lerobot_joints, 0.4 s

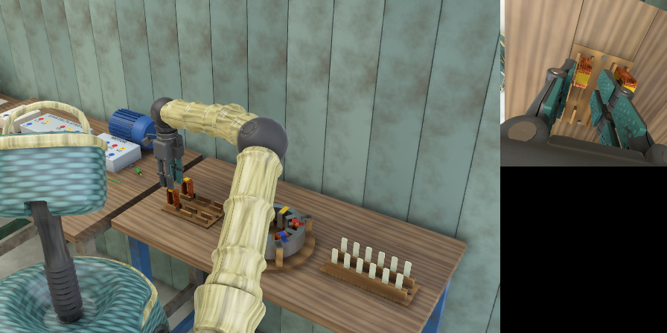R joints 116 3 59 67 -54 -76 -17, 861 132 112, -1 0 -100, 93 -37 -1, 31. Torso joints 500. Camera -534 -434 1007, 85 19 -50, 21 -98 -1
{"j1.pos": 115.8, "j2.pos": 3.3, "j3.pos": 58.9, "j4.pos": 66.9, "j5.pos": -53.5, "j6.pos": -76.4, "j7.pos": -16.5, "grip.pos": 28, "t1.pos": 499.8}

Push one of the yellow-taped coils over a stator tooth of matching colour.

{"j1.pos": 115.4, "j2.pos": 3.4, "j3.pos": 58.3, "j4.pos": 67.6, "j5.pos": -53.7, "j6.pos": -75.4, "j7.pos": -16.2, "grip.pos": 27, "t1.pos": 499.8}
